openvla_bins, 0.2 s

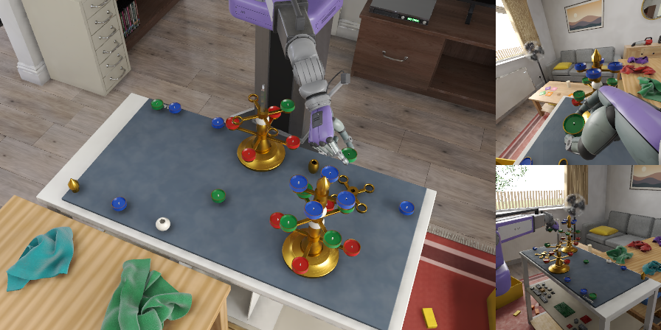R 250 -27 1254, 65 68 35, -40 69 -61, 17, tips 15 19 122, 15 70 123, 7 32 71, -8 29 65, -17 31 56. Base. Camera 1163, 0 -65 -76

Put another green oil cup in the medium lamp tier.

93 104 137 129 118 117 7 128 128 128 128 128 128 128 128 128 128 128 128 128 128 128 128 128 128
